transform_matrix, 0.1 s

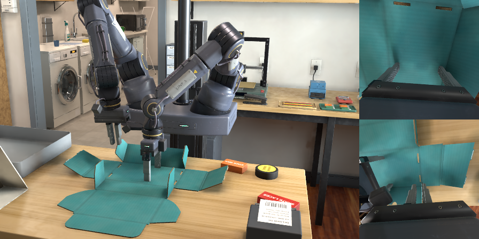R 450 -111 101, -8 7 -99, 2 -100 -8, 13. L 467 27 15, 0 0 -100, -100 -2 0, 103. Base. Camera 1635 426 549, -93 -25 -28, -26 97 1
right matrix: 0.997 0.015 -0.080 0.450 0.021 -0.997 0.075 -0.111 -0.079 -0.076 -0.994 0.101; gripper: 0.013
left matrix: 0.019 -1.000 0.001 0.467 -1.000 -0.019 0.000 0.027 0.000 -0.001 -1.000 0.015; gripper: 0.103
base: 0.000 0.000 0.000

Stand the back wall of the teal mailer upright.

right matrix: 0.997 0.021 -0.078 0.499 0.025 -0.999 0.045 -0.109 -0.077 -0.047 -0.996 0.109; gripper: 0.033
left matrix: 0.010 -1.000 0.000 0.465 -1.000 -0.010 0.000 0.028 0.000 0.000 -1.000 0.006; gripper: 0.104
